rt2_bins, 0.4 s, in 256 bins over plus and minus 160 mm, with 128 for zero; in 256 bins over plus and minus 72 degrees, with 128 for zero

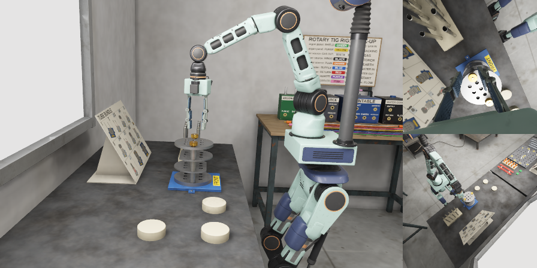R 504 74 1070, 0 1 -100, -96 29 1, 46. Base. Camera 476 1469 1360, 1 -97 -23, -100 -1 4

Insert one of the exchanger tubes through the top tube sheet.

0 126 58 125 128 128 131 170 128 128 128
